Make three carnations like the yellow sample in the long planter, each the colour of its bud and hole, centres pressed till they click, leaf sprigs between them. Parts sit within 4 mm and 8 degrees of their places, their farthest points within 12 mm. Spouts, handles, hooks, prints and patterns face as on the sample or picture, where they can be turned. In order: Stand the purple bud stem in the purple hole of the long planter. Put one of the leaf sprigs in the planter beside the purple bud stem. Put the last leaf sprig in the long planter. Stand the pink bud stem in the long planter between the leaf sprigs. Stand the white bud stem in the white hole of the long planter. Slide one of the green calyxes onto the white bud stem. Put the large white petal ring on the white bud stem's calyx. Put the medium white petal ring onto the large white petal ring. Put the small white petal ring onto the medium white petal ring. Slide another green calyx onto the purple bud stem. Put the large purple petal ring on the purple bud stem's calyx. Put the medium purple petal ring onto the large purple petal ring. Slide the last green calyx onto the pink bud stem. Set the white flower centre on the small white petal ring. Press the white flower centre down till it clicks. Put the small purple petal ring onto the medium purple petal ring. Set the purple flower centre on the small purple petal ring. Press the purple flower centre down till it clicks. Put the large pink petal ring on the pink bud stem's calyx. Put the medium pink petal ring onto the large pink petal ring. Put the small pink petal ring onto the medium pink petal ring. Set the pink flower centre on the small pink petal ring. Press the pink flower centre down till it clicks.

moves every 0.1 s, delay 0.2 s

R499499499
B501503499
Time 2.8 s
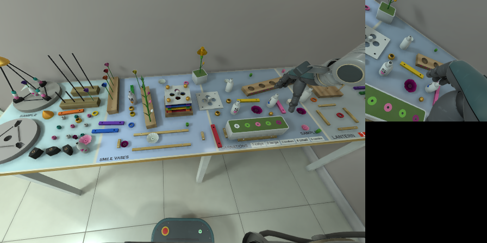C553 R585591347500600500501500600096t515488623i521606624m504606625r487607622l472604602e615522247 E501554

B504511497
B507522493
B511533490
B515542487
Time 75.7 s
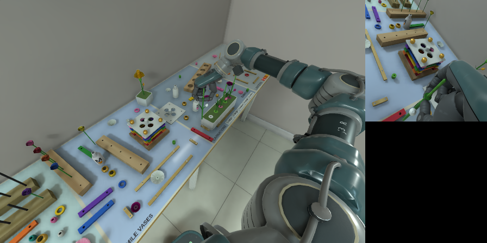C548 R521603375495598483400497509000t518536606i519553608m507543570r490541562l479540556e588553314 E466549

R529498521500517500500
R517502512501510500500
R505506503501504500500
R499506498
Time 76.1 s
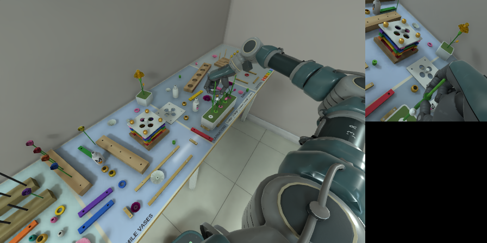C548 R533604384492599485405497532000t518536606i519553608m507543570r490541562l479540556e591552312 E466549

R499504498
hold
hold
hold
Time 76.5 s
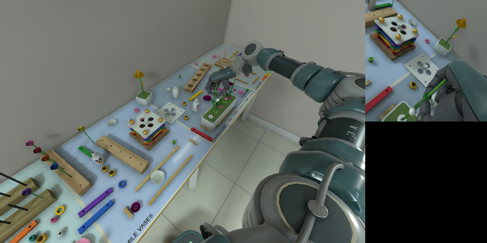C548 R533606384492599485406497533000t518536606i519553608m507543570r490541562l479540556e591553311 E466549

R500507500499498503500
R501514502499496505500
R501512502499497504500
R500505500
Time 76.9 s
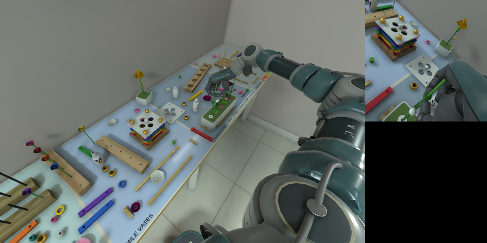C548 R533610385488598483405493529000t518536606i519553608m507543570r490541562l479540556e590553313 E466549

hold
hold
R500499498
hold
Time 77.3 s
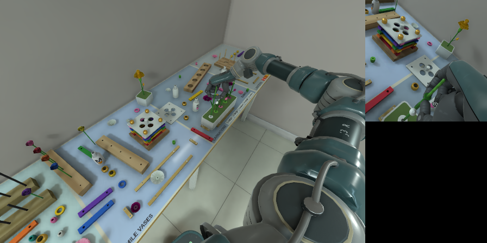C548 R533610385487598483405492529000t518536606i519553608m507543570r490541562l479540556e589554313 E466549

R499500498
R499502498
R499503497
R499503498
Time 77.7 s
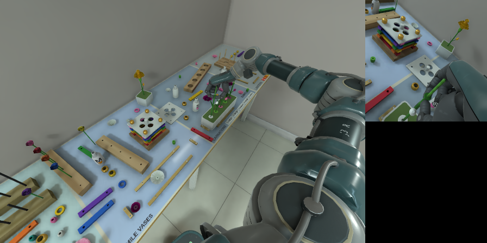C548 R533611385487598483405492529000t518536606i519553608m507543570r490541562l479540556e589554313 E466549

R499504498
R499506498
R500505498
R500502499
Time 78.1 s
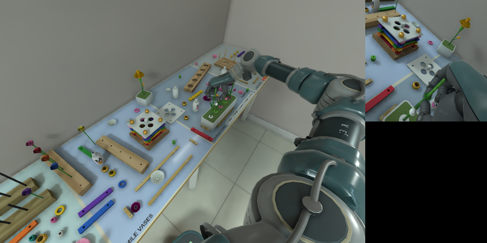C548 R533613385487598483405492529000t518536606i519553608m507543570r490541562l479540556e589554313 E466549

hold
hold
hold
R500509498t500501500
R500518498t499500500i500499500
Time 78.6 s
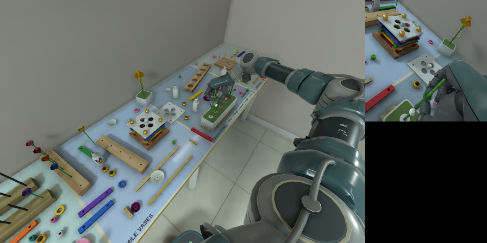C548 R533614385487598483405492529000t518536606i519553608m507543570r490541562l479540556e589554314 E466549

R500518498t500499500i500501500
R499511498t500498500i500502500
R499504498t501497500i500503500
Rt500497500i499503500
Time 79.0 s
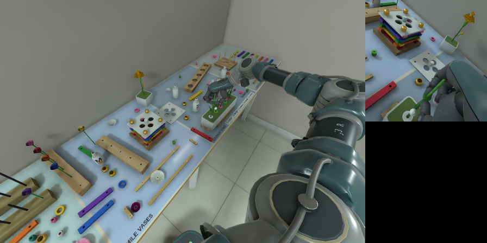C548 R533620385487598483405492529000t517535606i519554608m507543570r490541562l479540556e588556314 E466549

R500498499t500492502i499511500m500500502r500500502l500500501
R500493499t499492500i498512499l500500502
R500476499t500495500m500500502
R500459498t500499499m500500503r500500502l500500502
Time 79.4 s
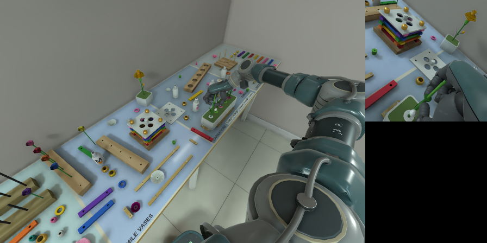C548 R533620385487598483405492529011t518527607i518563608m507543571r490541563l479540557e588556314 E466549

R499450498i500501500
R499450498
R499452499r500499501
R499457499
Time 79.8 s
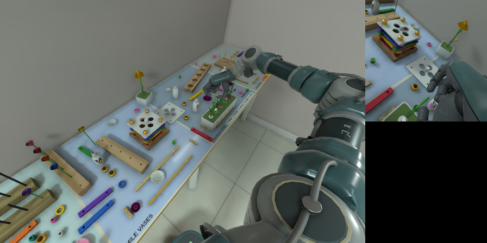C548 R533603385487598483405492529014t518526606i517568607m507543574r490541565l478539559e590553313 E466549

R499473498
hold
R500499498500500500500
hold
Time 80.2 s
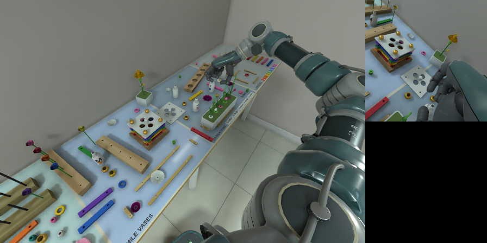C548 R533589385487598483405492529014t518526606i517568607m507543574r490540566l478539559e590552313 E466549

hold
R499499498t500498504i499504506m499500504
Rt500488514i500516516m498505523
Rt500475518i502529517m498529544
Rt499468513i504529510m501552545
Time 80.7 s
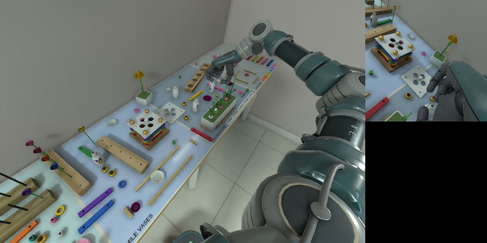C548 R533589385487598483405492529016t518525608i517570611m506543577r490540566l478539559e590552313 E466549

Rt500474504i503518501m503553528
Rt498486499i504506500m501535509
Rt498494498i503504499m500519500
Rt498497499
